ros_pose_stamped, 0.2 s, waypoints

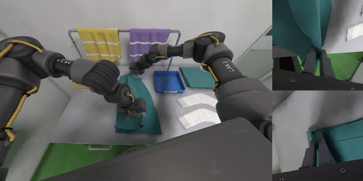R 688 -129 899, 49 38 -78, -23 -81 -54, 7. L 296 -97 955, -13 -44 -89, -24 -85 46, 10. Base. Head -15 52. Camera 123 -20 1399, 59 -16 -79, -26 -97 0
right_pose: {position: {x: 0.6879, y: -0.1286, z: 0.8989}, orientation: {x: -0.927, y: 0.179, z: -0.216, w: 0.248}}
right_gripper: {position: 0.0066}
left_pose: {position: {x: 0.2956, y: -0.0974, z: 0.9551}, orientation: {x: 0.962, y: -0.133, z: -0.033, w: 0.235}}
left_gripper: {position: 0.0102}
base: {forward: 0.0000, left: 0.0000, turn_left: 0.000}
head: {pan: -0.261, tilt: 0.908}

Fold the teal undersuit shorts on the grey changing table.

right_pose: {position: {x: 0.6840, y: -0.1431, z: 0.8839}, orientation: {x: -0.926, y: 0.180, z: -0.215, w: 0.254}}
right_gripper: {position: 0.0076}
left_pose: {position: {x: 0.2905, y: -0.1168, z: 0.9351}, orientation: {x: 0.967, y: -0.133, z: -0.031, w: 0.214}}
left_gripper: {position: 0.0053}
base: {forward: -0.0001, left: 0.0000, turn_left: 0.000}
